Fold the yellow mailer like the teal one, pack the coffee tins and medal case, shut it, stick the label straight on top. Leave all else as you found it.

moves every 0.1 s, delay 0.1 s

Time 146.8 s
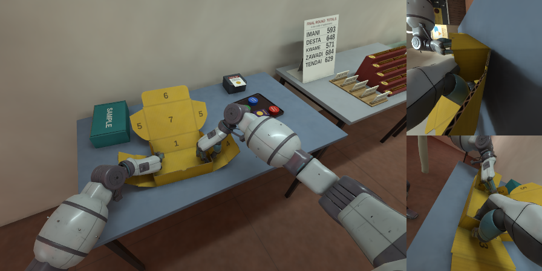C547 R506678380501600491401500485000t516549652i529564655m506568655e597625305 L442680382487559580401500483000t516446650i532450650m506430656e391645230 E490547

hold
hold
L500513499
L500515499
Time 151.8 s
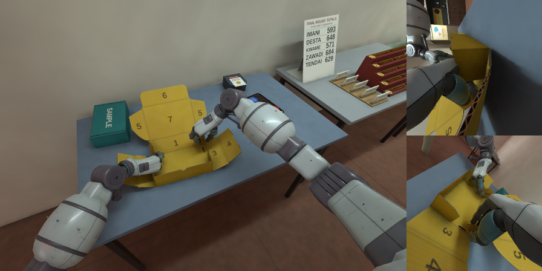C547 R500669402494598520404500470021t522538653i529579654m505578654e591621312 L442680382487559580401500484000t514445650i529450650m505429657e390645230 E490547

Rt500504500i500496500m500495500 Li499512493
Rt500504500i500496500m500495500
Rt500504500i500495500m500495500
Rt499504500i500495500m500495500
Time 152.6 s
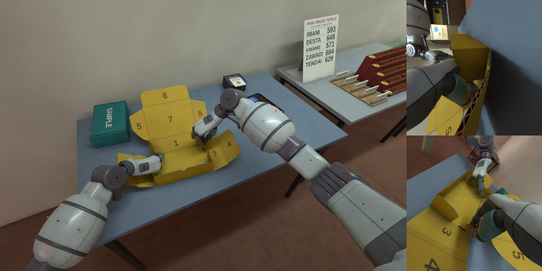C547 R500669402494598520404500470002t521546654i529568655m505568655e591621312 L442680382487559580401500484000t514445650i529450650m507429657e391645230 E490547

Rt501514495i500493497m501495497
Rt503527488i500485492m501490494
Rt505536482i499479489m501487492 L500508498505501501500
R500502500t504534484m501487493 L500505498506501502500
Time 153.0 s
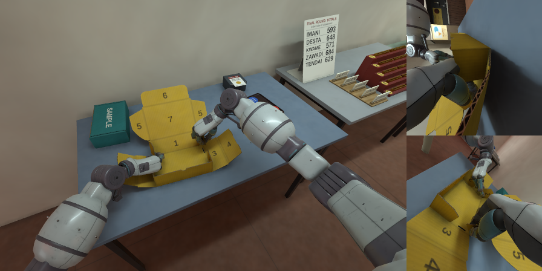C547 R500669402494598520404500470000t521548653i530566654m506567655e591621312 L442680382487559580401500484000t514445650i529450650m507429657e391645230 E490547

R500504500m501487493 L500502498507501502500t508479491i499509495m500515493
Ri492482491m501487494 L500502499507501502500t503493498i500503499m499505498
L500502500506501501500t500501500i500499500m500500499
hold
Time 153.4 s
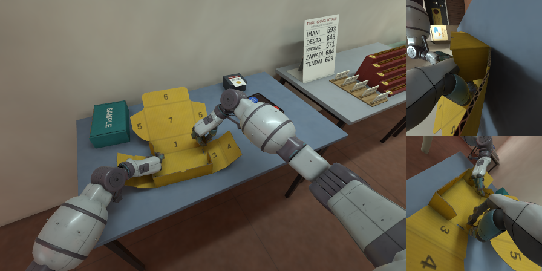C547 R500669402494598520404500471000t523547653i538563653m505566654e591621312 L442679381486556581401499484000t514446650i530449651m507428658e391645228 E490547

Rt503536483i491482491 Lt501501499i500499499m501500499
Lt501501500i500499500m500500499
L500505499t502503500i500497500m500498499
Ri502481492m502487493 Lt504508502i501488503m500495499
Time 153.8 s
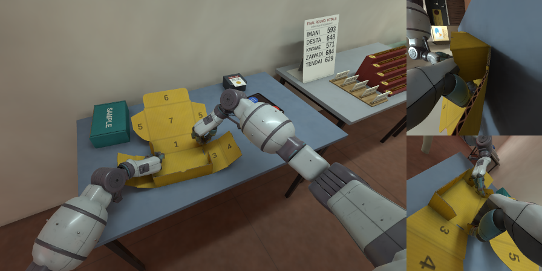C547 R500669402494598520404500470000t521548653i525565653m505566655e591621312 L442679382486555583401500484000t513447649i530448650m508427657e390645228 E490547

Lt506514503i501481504m499492498
Lt507518503i501476505m499492498
Lt505514502i500480503
Lt503507501
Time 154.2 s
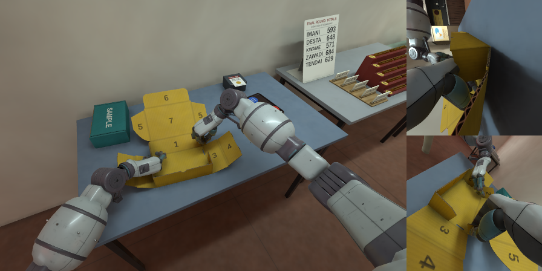C547 R500669402494598520405500470000t521548653i525565653m506566655e591621312 L442679382487555583401500484017t519461652i531428654m507419655e390645228 E490547

Li499494500m499500500
hold
Li500499500
hold
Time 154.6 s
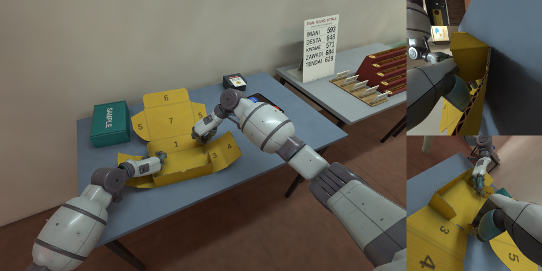C547 R500669402494598520405500470000t521548653i525565653m506566655e591621312 L442679382487555583401500484027t521466653i530419654m506418654e390645228 E490547

Lt501500500
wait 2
R500504499504502501500
R500506496508502502500
R502508493513501504500t504534483i503481491m501487492
R503510491517501505500
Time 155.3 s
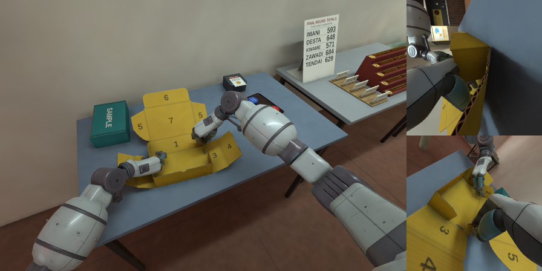C547 R500669401493597525404500472000t521548653i525565653m506566655e593622310 L442679382487555583401500484027t521466653i530419654m506418654e391645228 E490547

R504511490518500505500
R503511490518500505500
R503511491517500505500
R503511491515500505500
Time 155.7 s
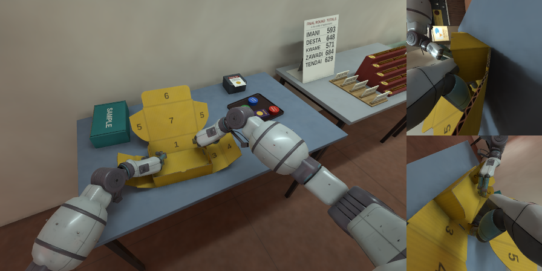C547 R501671398486587548404500472000t521548652i526565653m506566654e603628297 L442679382487555582401500484027t521466653i530419654m506418654e390645228 E490547

R502508495510500503500
hold
hold
R500503501
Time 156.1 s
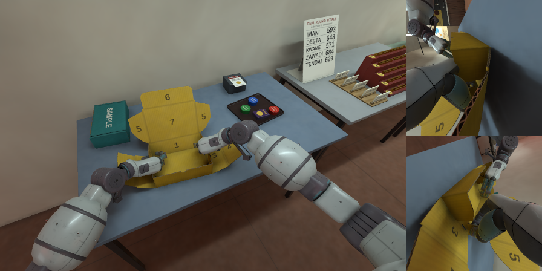C547 R501673395483578560404500472000t521549652i526565653m506566654e607632288 L442679381487555583401500484027t521466653i530419654m506418654e390645228 E490547

R500504500501500501500
R501508497505500502500
R502512494509500502500
R503514493510500503500
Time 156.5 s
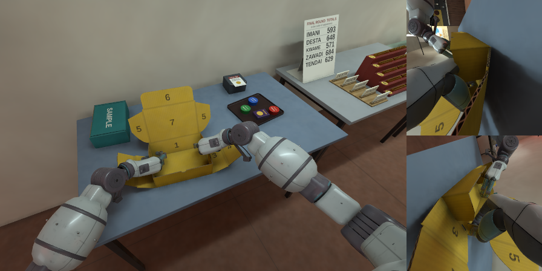C547 R501674395482576563404500472000t521549652i526565653m506566654e608632286 L442679382487555583401500484027t521466653i530419654m506418654e390645228 E490547

R502514494509500503500
R502514495508500502500
R502513496507500502500
R501511497508501503500t504534484i503480491
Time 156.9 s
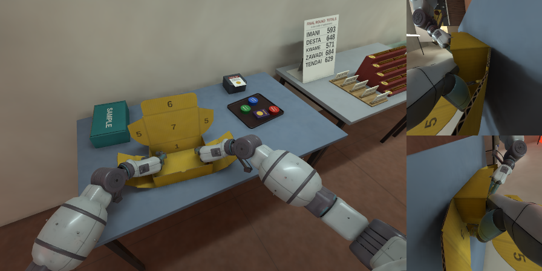C547 R502677393479565573404500472000t520549652i526565653m506566653e611635278 L442679382487555583401500484027t521466653i530419654m506418654e390645228 E490547

R501509499509501503500
hold
R501508499t506534484m501488494
hold
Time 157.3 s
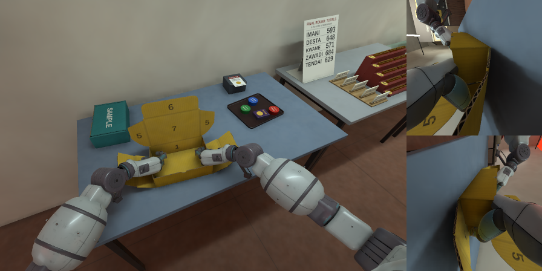C547 R502678392478558578404500473000t520549652i526565653m506566654e612636275 L443679382487555583401500484027t521466653i530419654m506418654e390645228 E490547

hold
hold
L500504501
L500502501502500501500
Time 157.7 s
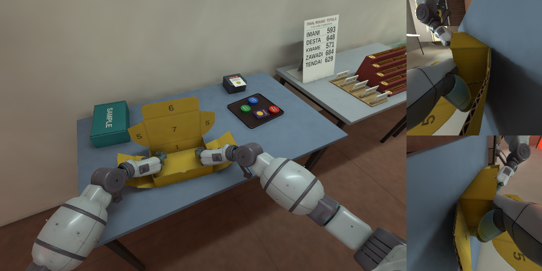C547 R502678392478559578404500473000t520549652i526566653m506566654e612636275 L443679381487555582401500484027t521466653i530419654m506418654e390645228 E490547

L499501500501500500500
L499499500500500500500
L498493498497500499500
L497486495494500498500
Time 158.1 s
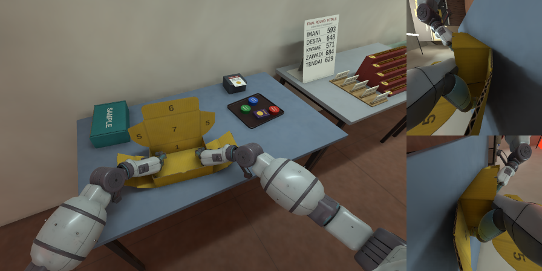C547 R503678392478558578404500473000t520549652i526566653m506566654e612636274 L442678380487557581401500484027t521466653i530419654m506418654e390645228 E490547

L499474491493500498500
L501466489492500498500e492494504
L502464491491500497500e493494509
L499467494490500496500t500499500i500501500m500502500e491492513
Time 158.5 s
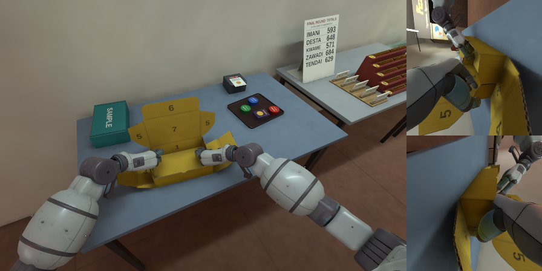C547 R503678392478558578404500473000t521549652i526566653m506566654e612636274 L442666376489566574401502484027t521466653i530419654m506418654e387643229 E490547

L486472495489501494500t500496500i500505500m500505500e483487512
L471476494489502492500t500492500i500508500
L459485491488502491500t500491500i500505500m500505500
L452493490488501491500t500497500i500505500m500505500
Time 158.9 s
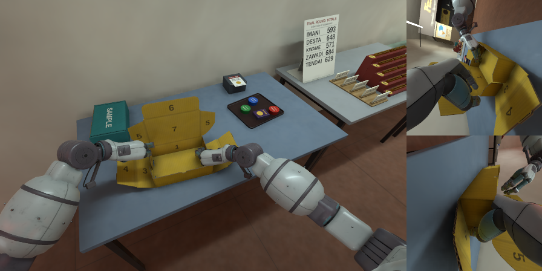C547 R502678392478558578404500473000t521549652i526566653m506566654e612636274 L434655372497577563402508485017t522461653i530424655m506422654e380637233 E490547

L450497490488501491500t500497500i500503500m500505500e478483496
L450499490488501491500t500498499i500503499m500501499
L451502490488501491500t501489497i499508498m500503499
L452507491488501491500t500499500i500501500m500501500
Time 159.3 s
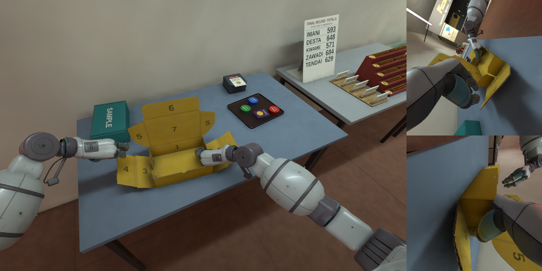C547 R503678392478558578404500473000t521549652i526566653m506566654e612636274 L416653367507586551403518484009t522457653i530428654m506427654e369629231 E490547

L462522496488502491500t500498500i500501500m500501500
L474537501488502491500t500493498i500505498m500504499
L486547504488501491500t500503501i500499501m500500501
L493546506489500492500t500497499i500502499m500502499
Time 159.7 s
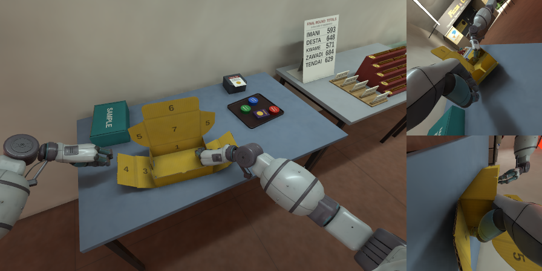C547 R503678392478558578404500473000t521549652i526566653m506566654e612636274 L399664364523592533406530482000t522450651i530433653m506429653e367626235 E490547

L497529504493500496500t499506502i500495502m500498501
hold
L500501500
Li500499500
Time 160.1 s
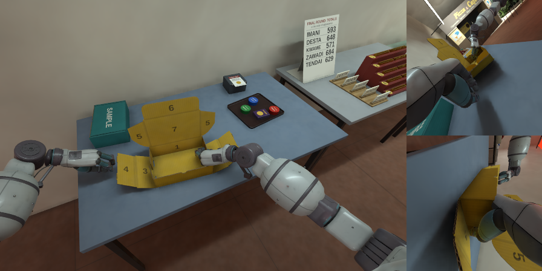C547 R503678392478558578404500473000t521549652i526566653m506566654e612636274 L398674365529592525408534480006t521455653i530429655m506428654e371628241 E490547

L501501501500500500500
hold
R501508500504499501500 L507503503
R501509499505499501500 L518507506499500500500
L526509509
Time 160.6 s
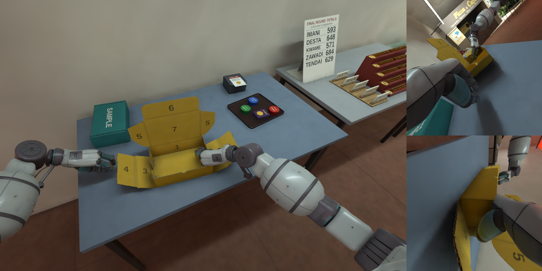C547 R503678392478557579404500473000t521549652i526566653m506566654e613636274 L400675365528592526408534480007t521456653i530428654m506428654e372629241 E490547

R500509500504500502500 L529510510
L530511511
L529511510
L525506509
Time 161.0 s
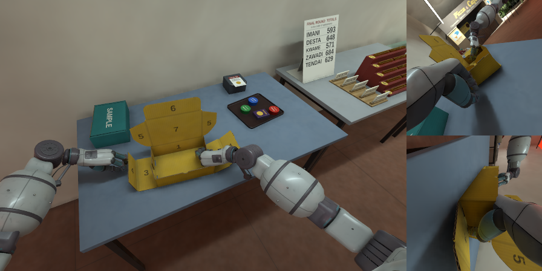C547 R503679392478557580404500474000t521549652i526566653m506565653e612637273 L411678369529592525408534480007t521456653i530428654m506428654e377632244 E490547

L519499507
L515492506500500500500t500504500i500496500m500495500
L514489506500500499500i500495500m500493500
L515488506500501497500i500497500m500494501
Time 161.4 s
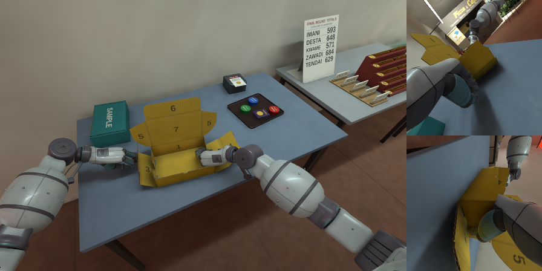C547 R503678392479556580404500474000t521549652i526566653m506565653e612637273 L420678371529592525408534480007t521456653i530428654m506429654e380634247 E490547

L515488506501501495500t500505500i500496500m501492501
L513490506502501494500t500503500
L512492505502502492500t501506500i500494500m501491500
L510492505503502491500t501502500i500498500m500495500
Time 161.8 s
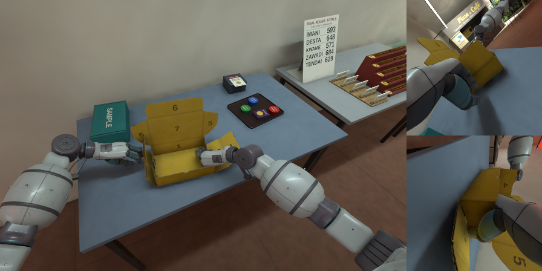C547 R503679392478556580404500474000t521549652i526566653m506565653e612637273 L426672373535590526411541481019t521462653i530423654m506421654e382635248 E490547

L506489504503502490500t500505500i500495500m500492500
L503486503503502490500t500503500i500497500m499495501
L503486503503502489500t500506500i500494500m499492500
L507490504503502491500t500503500i500497500m499495501
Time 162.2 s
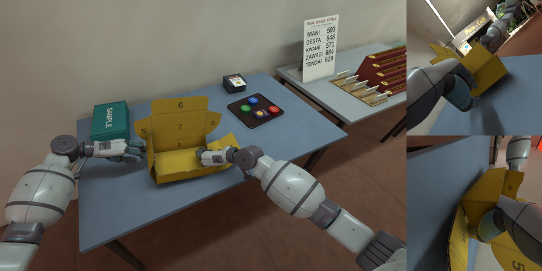C547 R503678392478555580404500473000t521549652i526566654m506564653e613637273 L430666375549582529417554486029t521466653i530418654m506415654e386637250 E490547

L513496506504501494500t500505500i500495500m500492500
L520498508504500501500i500497500m500495501
L526501508504499509500t500506500i500495500m500492501
L527503508504497514500t500503500i500497500m500494501
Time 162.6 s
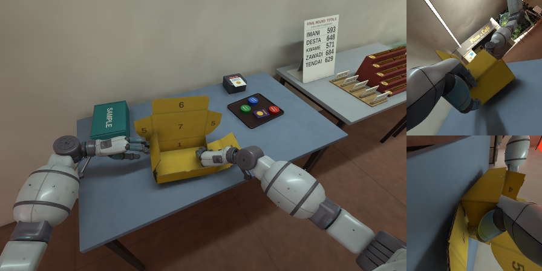C547 R503678392478555581404500473000t521549652i526566654m506564653e613637272 L435663377556576533422561491039t521471653i530412654m506411654e391639251 E490547

L528509506503496517500t500506500i500492500m500489501
R498509498500499500500 L526514505503495518500t500503500i500492501m500489502
L523517504503494518500t500505500i500485502m500483503
L520516503502495514500t500506500i500477502m500477503e498500496
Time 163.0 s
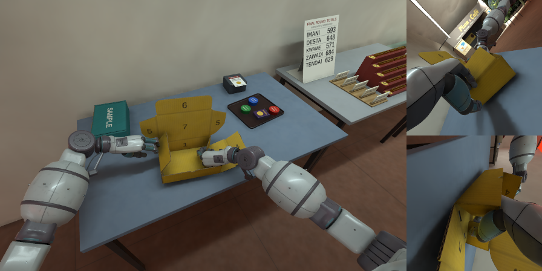C547 R504678393478553582404500474000t522548652i525568654m507563653e614636273 L443665379535585540410542489040t521476653i530418652m506414651e390639250 E490547

L514509503501498507500i500472503m500474504
L511510502500500503500i501468502m500472503
Li501466502m500474504
L513510503i501464501m500474504
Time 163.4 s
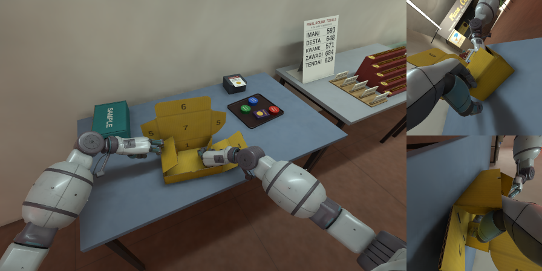C547 R505679394479554582403501474000t521546653i525568654m507562652e614637273 L444667380523587543406532485049t521482653i529417652m506408652e388639249 E490547

Li501463500m500475504
R491507496 Li501463499m500476503
Li502462499m500477504
L515511504500499506500t501494500i501493502m500496503
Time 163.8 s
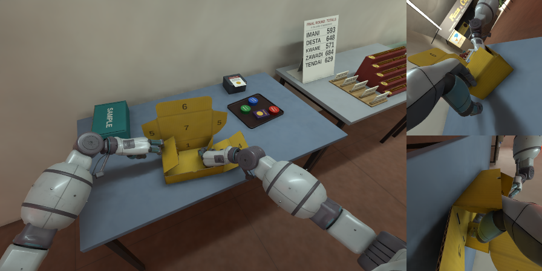C547 R505679394479554582403501475000t521546653i525568654m507561652e614637273 L444667380523587544406532486055t521482653i529411653m506402653e388639248 E490547

L518516504502496513500i500500501m500501502
L518521504503494517500t500494500i500502501m500503501
L512527505503492519500t500495500i501499502m500501502
L506530505503492519500i501497502m501500503
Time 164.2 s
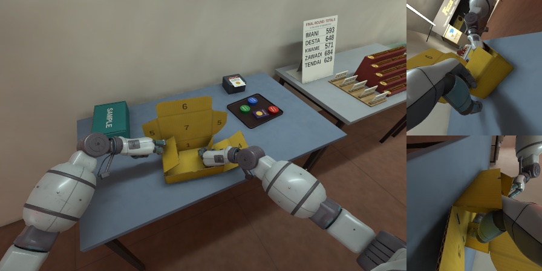C547 R505679395479553582403501475000t522545653i525568654m507561652e613637274 L446667381511586550404522483042t522477653i529421652m505408651e387639248 E490547

L503534506503492518500t500496500i501496503
L499537506504493516500t500496500m500500503
L496538506505496513500t500495500i502494504m500500503
L496539505506498511500t500495500i502494503
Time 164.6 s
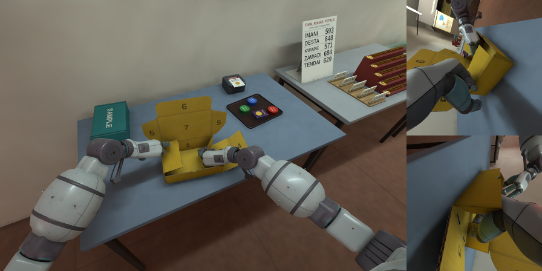C547 R504679395479554582403501475000t521545653i525568654m507561652e612637275 L447667382491581558404508474030t521473653i528431651m505412651e387641244 E490547

R498504505499500500500 L498504505498500499500t500499500i501477504m501500503
Lt500501500i502471504m502496504
R496504504 Li502471503m502496504
Li502472503m501498502
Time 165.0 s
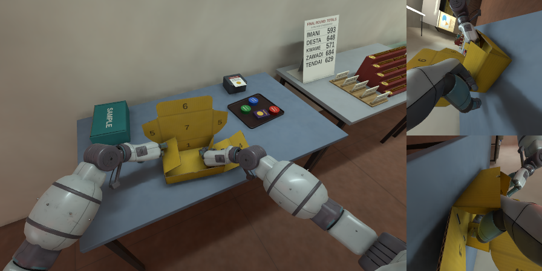C547 R507678393481555581403501476000t521546653i525568654m507562652e614637272 L446667380493579561404512474027t522469653i529428652m505414653e387641240 E490547

Li502471503
L506503501498501500500i502471502m500500499e506500503
R494507497 L503505501494503496500i502471502m500501499
R494508497 L501505502491505492500i502472501
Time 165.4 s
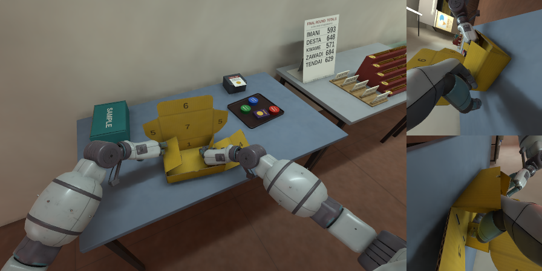C547 R507679395480554582403501476000t522546653i526568654m507562652e614636273 L445666381492580560404509475034t521471653i530419653m506412656e387640241 E490547

L499507502490507490500i501475501
R494508497 L499507501490507489500
R494508497500499500500 L499505501490507489500i501480501
L498504502491507490500i501482501
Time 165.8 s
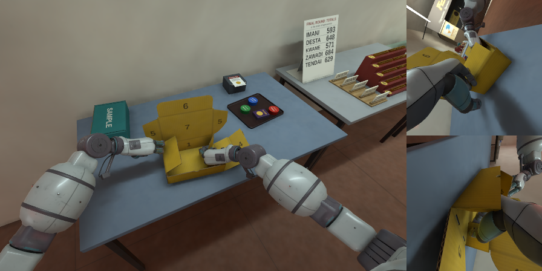C547 R506679395480554581403501475000t521546653i526568654m507562652e614636273 L444667381509587549404520483039t521471653i530409654m506413655e384637247 E490547

L498503503491507490500i501484501
L498501502491506488500t500503500i501483500m500497499
L497496502492505486500i500485500
L498494502493504485500t500504500m500496500
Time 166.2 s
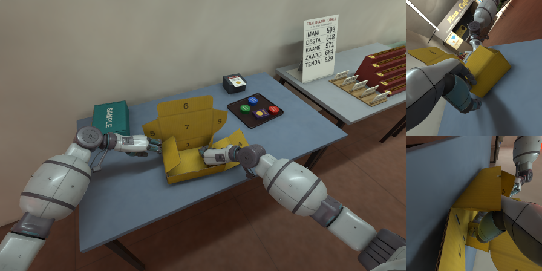C547 R506679395479554581403501474000t521546653i526568654m507562652e614636273 L443667381528589536406534489042t521471653i531405655m506413655e385635254 E490547

L503493503496503484500t500505500i500488499m500496500
L509497504499503485500t500506500m500495500
L513499505502503487500i500499499m500496500
L516500506503502492500t500505500i499506500m500495500
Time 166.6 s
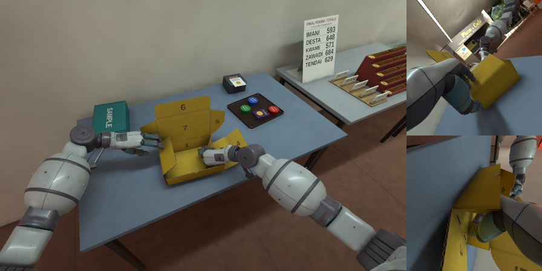C547 R505679395479555581403501475000t521547653i526567654m507562652e613636274 L445663382550582529416554492057t521477653i531390654m506407654e390636258 E490547

L516502505502500500500i499509500
L515502504502499506500t500503500i499509500m500497500
L515503503502498508500t500502500i500507500m500498500
L516505504502497510500t500502500m500498500
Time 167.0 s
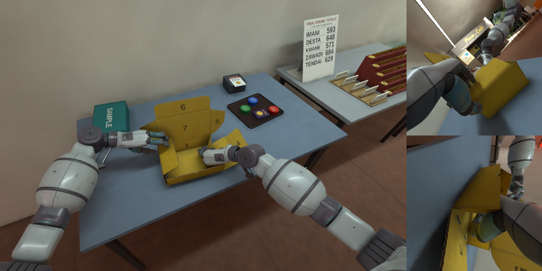C547 R505679394479555581403501475000t521547653i526567654m507562652e613636274 L452663384552579532418556496060t521481653i530398654m506402654e394638260 E490547

L518510503503497513500
L516510503503497512500i500501501
L509507502501498507500
L502504501500499502500t501498500
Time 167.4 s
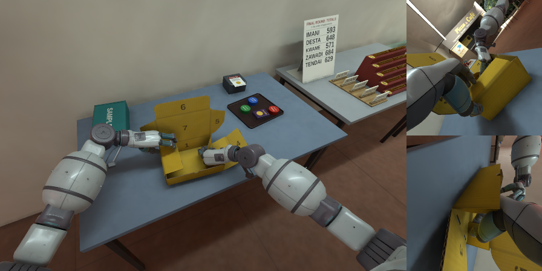C547 R505679395479555581403501475000t521547653i526567654m507562652e613636274 L458665385537585537409542494063t521485653i530402654m506401654e394638259 E490547

Lt501496500
Li500500499
Lt501495500
R498507499499500500500
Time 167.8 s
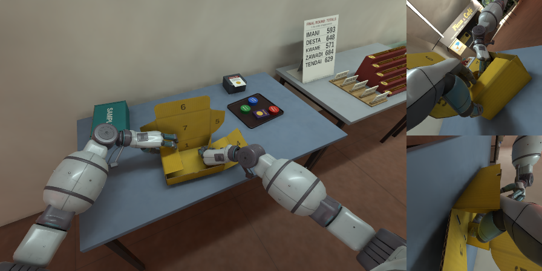C547 R505679395479555581403501475000t521547653i526567654m507562652e613636274 L459666385534586538408540493064t521486653i530402655m506401654e394638259 E490547

R499506500495498499500 L501502501t502494500
R499504500492497499500 Lt501496500
R500503501490497498500 Lt501494500i500502500m500501500
R501503500490497498500 Lt501492500i500504500m500502500
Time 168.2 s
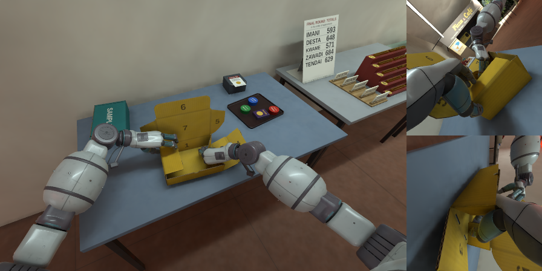C547 R506679394478560577404500472000t520547652i526568654m507562652e614634276 L459666385534586538408540493065t521486653i530401654m506401654e394638259 E490547

R505503500492498498500
R508503499494499499500
R510503499
R511504500 Lt500495500i500501500
